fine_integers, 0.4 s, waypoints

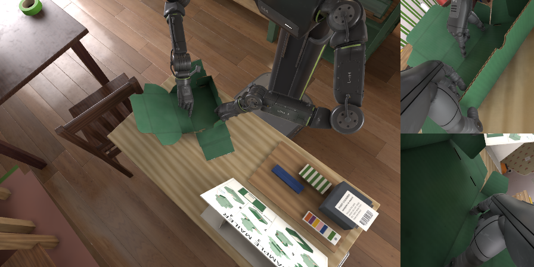R 539 -97 14, 28 -11 -95, 37 93 0, 61, tips 13 -11 103, 13 89 104, 6 37 62, -8 33 55, -18 33 50. L 452 70 44, 5 -5 -100, -73 68 -7, 18, tips 14 -18 91, 14 -61 91, 5 -36 63, -8 -34 56, -18 -33 50. Base. Camera 779 454 1071, -17 -36 -92, -75 65 -11
53893,-9725,1443,5313,27908,-876,6119,1262,-1092,10286,1268,8921,10373,562,3653,6237,-804,3339,5523,-1815,3333,4970,45182,7020,4351,-12393,28596,-1031,1823,1363,-1758,9090,1403,-6051,9149,537,-3631,6263,-835,-3386,5556,-1805,-3285,5020,0,0,0

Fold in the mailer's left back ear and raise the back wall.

53964,-7429,1393,3853,28137,-662,6193,1262,-1137,10279,1262,8916,10379,563,3655,6247,-806,3383,5481,-1789,3335,4881,43475,8652,4226,-12561,28520,-1023,1775,1371,-1752,9092,1403,-5952,9257,532,-3648,6218,-839,-3379,5484,-1785,-3285,5028,35,-26,-1
